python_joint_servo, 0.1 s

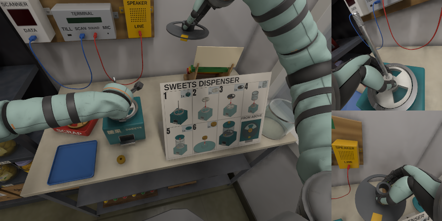R joints 76 63 -23 112 108 -137 153, 541 -241 419, 38 38 -84, 70 -71 0, 29, tips 13 16 104, 18 58 105, 3 59 105. L joints 87 30 -78 99 73 -109 173, 550 -10 151, 29 -34 -90, -77 -64 -1, 15, tips 14 -25 104, 18 -51 105, 3 -54 105. Torso joints 245. Base. Head -19 42. Camera 137 -29 567, 61 -24 -75, -32 -95 4
right.servo_j([1.332, 1.099, -0.398, 1.949, 1.879, -2.391, 2.667])
right.gripper.move(0.029)
right.move_thumb(0.013, 0.016, 0.104)
right.move_index(0.018, 0.058, 0.105)
right.move_middle(0.003, 0.059, 0.105)
left.servo_j([1.513, 0.531, -1.367, 1.730, 1.273, -1.900, 3.016])
left.gripper.move(0.015)
left.move_thumb(0.014, -0.025, 0.104)
left.move_index(0.018, -0.051, 0.105)
left.move_middle(0.003, -0.054, 0.105)
torso.move(0.245)
base.move(0.000, 0.000, 0.000)
head.move(-0.332, 0.733)

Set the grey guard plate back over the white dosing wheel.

right.gripper.move(0.014)
right.move_thumb(0.014, 0.031, 0.101)
right.move_index(0.018, 0.049, 0.103)
right.move_middle(0.003, 0.053, 0.103)
left.gripper.move(0.020)
left.move_thumb(0.014, -0.021, 0.105)
left.move_index(0.018, -0.055, 0.105)
left.move_middle(0.003, -0.057, 0.105)
head.move(-0.329, 0.733)
